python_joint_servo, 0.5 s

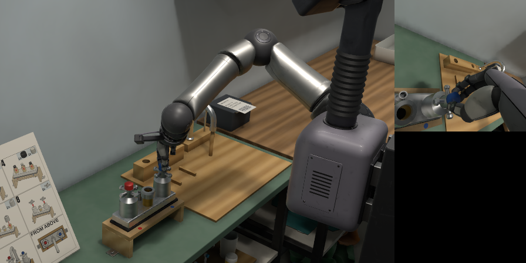R joints 117 13 63 105 -94 -92 138, 464 -6 170, 0 0 -100, 62 -79 0, 11, tips 12 28 104, 19 53 105, 3 50 105, -8 36 47. Torso joints 771. Base. Camera -210 1127 928, 41 -79 -45, -87 -49 7
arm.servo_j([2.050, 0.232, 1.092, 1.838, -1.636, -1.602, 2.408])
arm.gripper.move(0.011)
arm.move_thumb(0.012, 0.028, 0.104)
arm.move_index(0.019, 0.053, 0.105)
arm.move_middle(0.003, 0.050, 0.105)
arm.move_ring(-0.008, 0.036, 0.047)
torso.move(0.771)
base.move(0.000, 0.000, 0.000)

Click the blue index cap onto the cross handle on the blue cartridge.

arm.servo_j([2.048, 0.233, 1.090, 1.838, -1.638, -1.598, 2.410])
arm.gripper.move(0.023)
arm.move_thumb(0.012, 0.020, 0.104)
arm.move_index(0.019, 0.061, 0.105)
arm.move_middle(0.003, 0.059, 0.105)
arm.move_ring(-0.008, 0.035, 0.049)
